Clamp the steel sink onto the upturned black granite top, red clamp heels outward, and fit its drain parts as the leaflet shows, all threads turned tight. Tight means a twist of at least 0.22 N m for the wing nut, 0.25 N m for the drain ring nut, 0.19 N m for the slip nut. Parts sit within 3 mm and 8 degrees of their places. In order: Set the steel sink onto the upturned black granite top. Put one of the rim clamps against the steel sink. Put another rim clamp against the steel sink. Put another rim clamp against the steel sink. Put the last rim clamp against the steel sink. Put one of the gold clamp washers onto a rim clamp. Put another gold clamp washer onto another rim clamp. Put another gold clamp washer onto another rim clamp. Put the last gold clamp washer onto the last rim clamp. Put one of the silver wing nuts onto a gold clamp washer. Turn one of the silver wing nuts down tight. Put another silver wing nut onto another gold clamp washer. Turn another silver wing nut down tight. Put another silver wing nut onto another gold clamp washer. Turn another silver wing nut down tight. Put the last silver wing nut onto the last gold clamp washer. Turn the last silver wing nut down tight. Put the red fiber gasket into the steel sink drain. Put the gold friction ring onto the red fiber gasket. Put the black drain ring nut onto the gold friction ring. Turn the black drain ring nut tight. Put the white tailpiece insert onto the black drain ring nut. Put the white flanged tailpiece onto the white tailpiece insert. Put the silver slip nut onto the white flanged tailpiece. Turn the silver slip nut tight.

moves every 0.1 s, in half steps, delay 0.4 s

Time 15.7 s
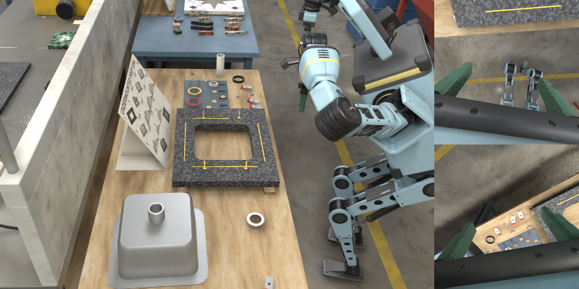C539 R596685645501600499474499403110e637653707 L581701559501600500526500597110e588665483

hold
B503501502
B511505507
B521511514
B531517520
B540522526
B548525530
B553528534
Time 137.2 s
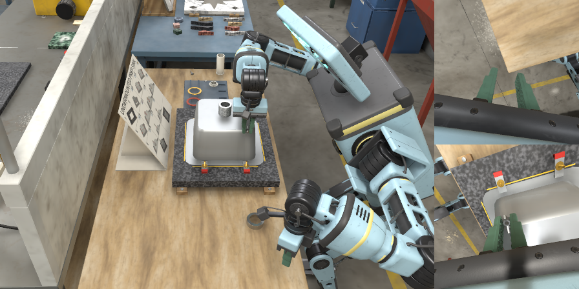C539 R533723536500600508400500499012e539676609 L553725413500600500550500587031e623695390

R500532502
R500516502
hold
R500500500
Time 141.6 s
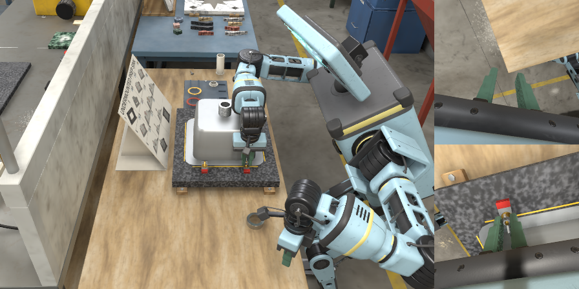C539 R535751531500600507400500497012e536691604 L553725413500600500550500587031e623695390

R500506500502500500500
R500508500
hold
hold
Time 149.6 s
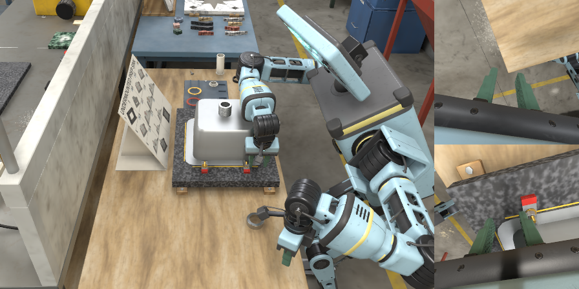C539 R545752529499598521400500497041e536689594 L553725413500600500550500587031e623695390

R479500516
R491500537
R497500554
R506500550
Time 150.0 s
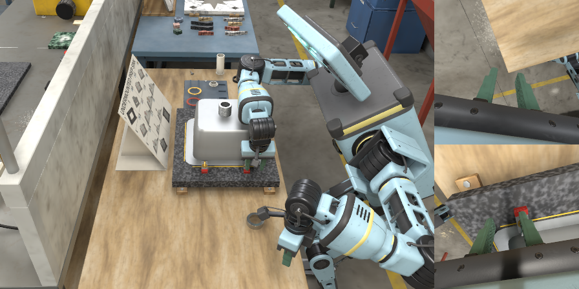C539 R541752526500598521400500497041e537690591 L553725413500600500550500587031e623695390

R515500529
R521500508
R526500500
R533500491
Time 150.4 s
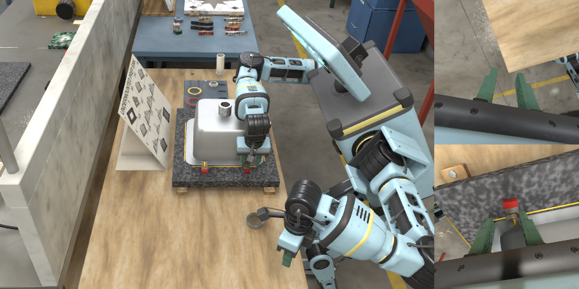C539 R538752532499598520400500497042e536690599 L553725413500600500550500587031e623695390

R539500485
R535500485
R531500485
hold
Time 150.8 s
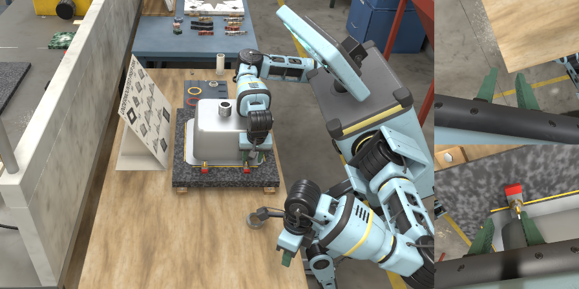C539 R540752536498598521400499498044e536690602 L552725413500600500550500587031e623695390

hold
R535498483497494492504
R538498481
hold
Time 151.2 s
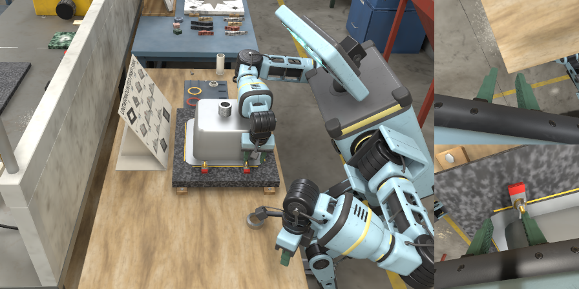C539 R541752536497597522400497500047e536689600 L552725413500600500550500587031e623695390

R536498481495492490490
hold
R537498483495492490495
hold
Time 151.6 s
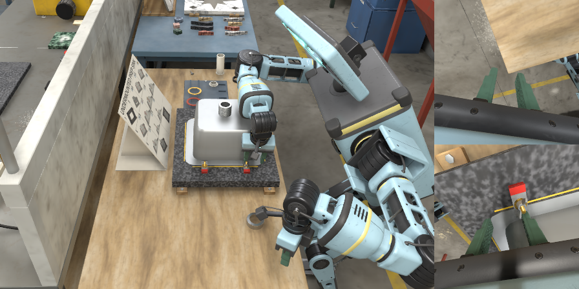C539 R542752536496597523400496500048e536689600 L552725413500600500550500587031e623695390

hold
hold
hold
hold
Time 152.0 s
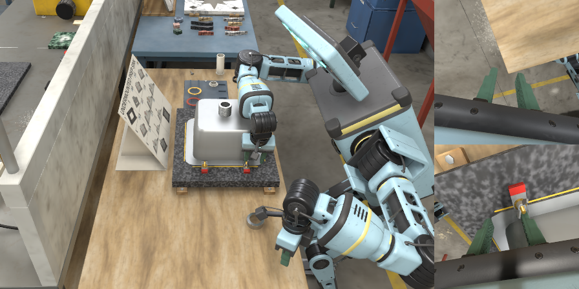C539 R542752536496597523400496501048e536689600 L552725413500600500550500587031e623695390

hold
hold
hold
hold
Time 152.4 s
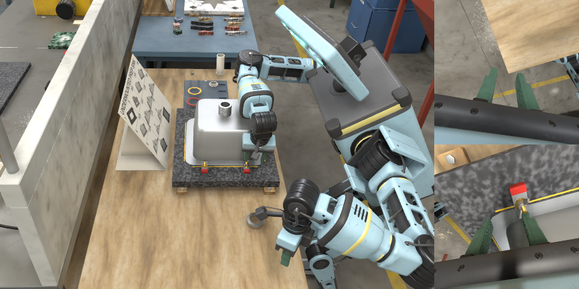C539 R542752536496597523400496501049e536689600 L552725413500600500550500587031e623695390

hold
hold
hold
hold
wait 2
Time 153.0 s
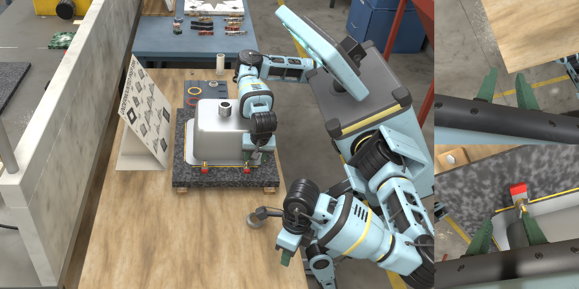C539 R542752536496597523400496501049e536689600 L552725413500600500550500587031e623695390

hold
hold
hold
hold
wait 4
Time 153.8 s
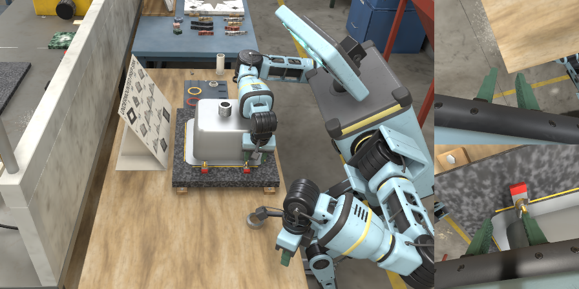C539 R542752536496597523400496501049e536689600 L552725413500600500550500587031e623695390

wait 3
R531500483
R515500491
R502496500497492492504
R502478500500498498500e502480502
R506452497502504504490
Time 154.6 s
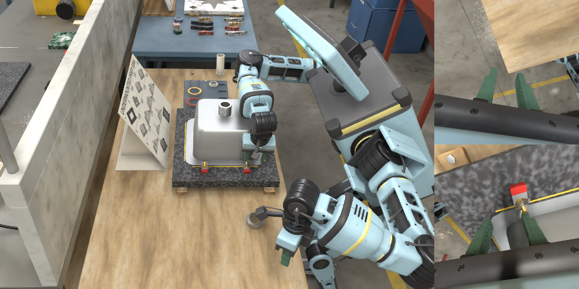C539 R542752536496597523400496501048e536689600 L552725413500600500550500587031e623695390

R506424496500504504483
R502406502500504502500e512432505
R500394518500508500500e520416522
R503392540500516500500e524424542
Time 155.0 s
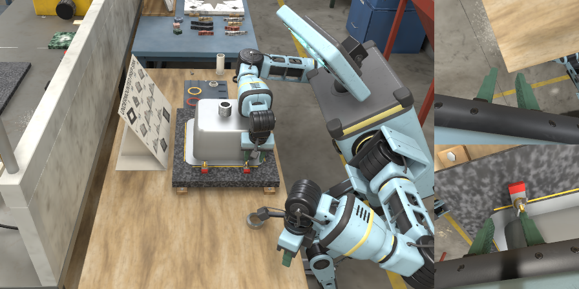C539 R541751536498597522400498499043e536688601 L553725413500600500550500587031e623695390

R508418576498532500500e525450580
R511450609496548500500
R511478626496562498500
R511494630496570500500
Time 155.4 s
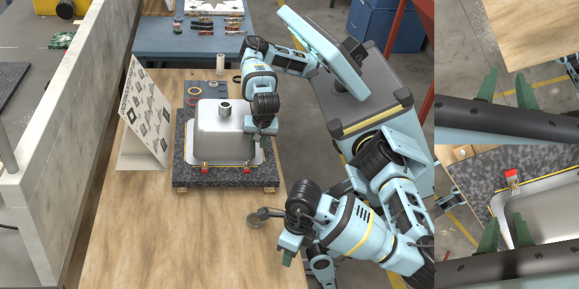C539 R542731537497597523400496503026e539673602 L553725413500600500550500587031e623695390

R513502629496576500500e564512637
R513504627496580500500e578518634
R513514625496584502500e587532625
R511526624496584504500e598540616
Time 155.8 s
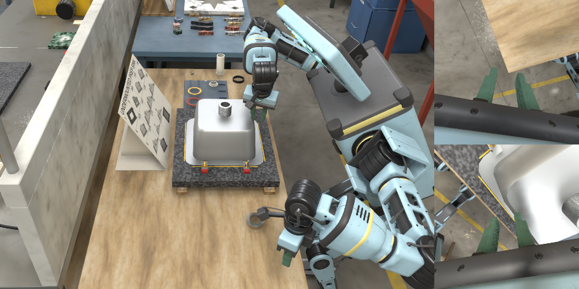C539 R544718559504598520407496537026e546667625 L553725413500600500550500587031e623695390

R510540620498582504500e605548603
R508550616498580504500e608562589
R508558614498578504500
R508560614500576504500
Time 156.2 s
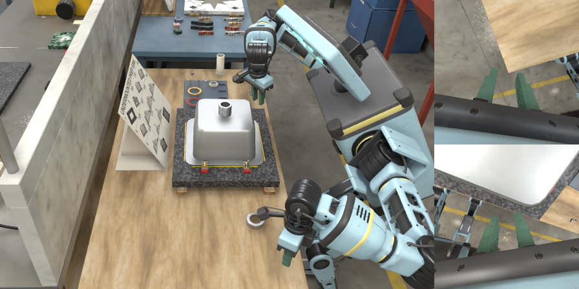C539 R546719587512599511444498583026e562672655 L553725413500600500550500587031e623695390

R506560614501572506500
R506560614503570506500
R506560614502566504500
R506560614502560504500
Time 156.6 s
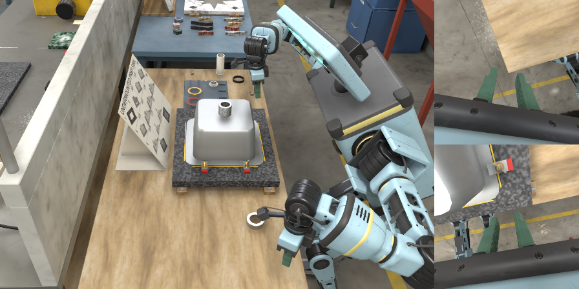C539 R548730613513599500503499600026e586684675 L553725413500600500550500587031e623695390

R506560614502554504500
R506560612502546504500
R505556606502532502500e546516496
R504550594502518502500e528514498
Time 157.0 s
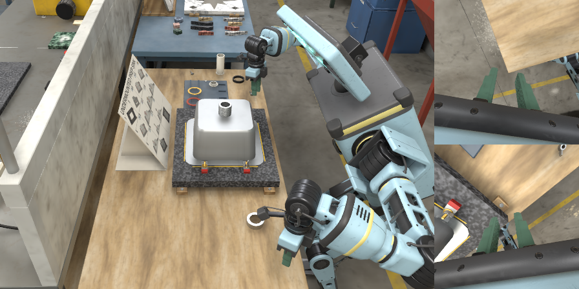C539 R549743638508600495554500584026e610696682 L553725413500600500550500587031e623695390

R502534568e516506499
R501520540e508502499
R500508518e500500500
Re500500500
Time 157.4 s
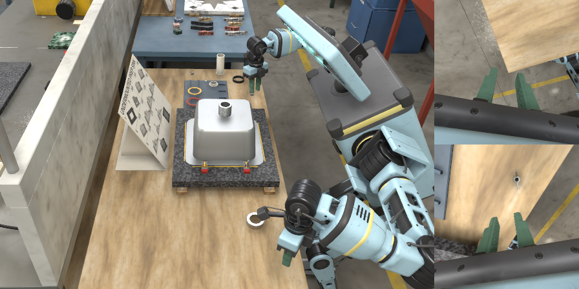C539 R551756663505600494580500560026e624700682 L553725413500600500550500587031e623695390

hold
hold
hold
hold
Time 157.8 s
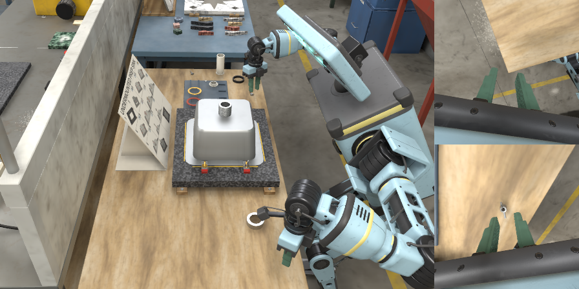C539 R551761673504600494581500558026e626701682 L553725413500600500550500587031e623695390

R498502500
R496506500
R496508500500500498500
R496508502
R494508503
R494508503
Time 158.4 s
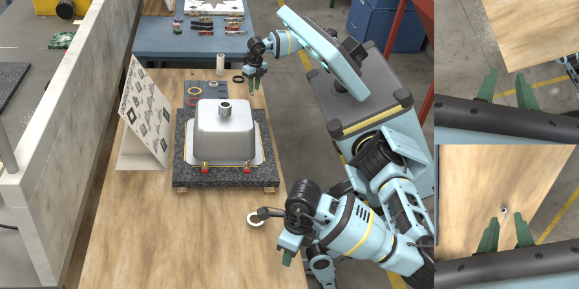C539 R551762673504600494581500558026e626701682 L553725413500600500550500587031e623695390

R496508500
R498508500
R500508500
R500510500
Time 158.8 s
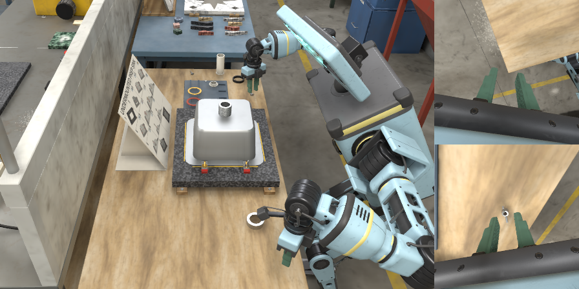C539 R550763674504600494581500558026e625700682 L553725413500600500550500587031e623695390

R500510500
R500510500
R500510500
R500510500
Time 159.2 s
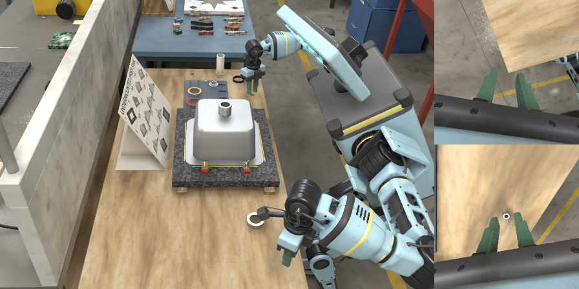C539 R549765674505600494581500558026e624700682 L553725413500600500550500587031e623695390

R500510500
R500510500
R500510500
R500500500
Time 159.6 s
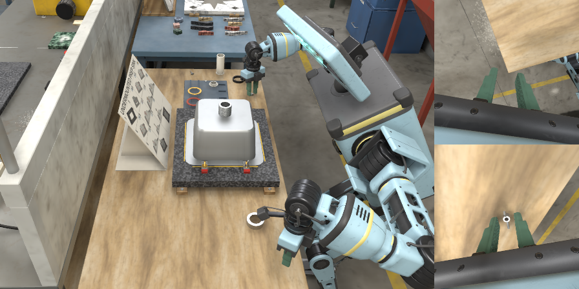C539 R549768674505600494581500558026e623700682 L553725413500600500550500587031e623695390

hold
hold
hold
hold
hold
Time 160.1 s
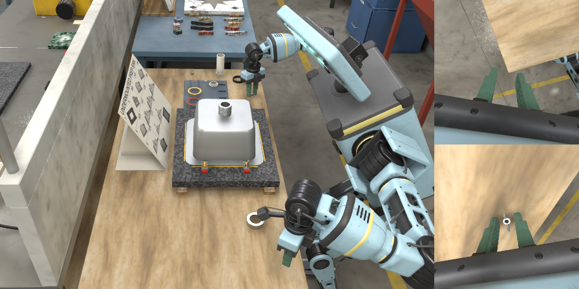C539 R549769674504600495581500558026e623700682 L553725413500600500550500587031e623695390

hold
R500500500500500500474
hold
hold
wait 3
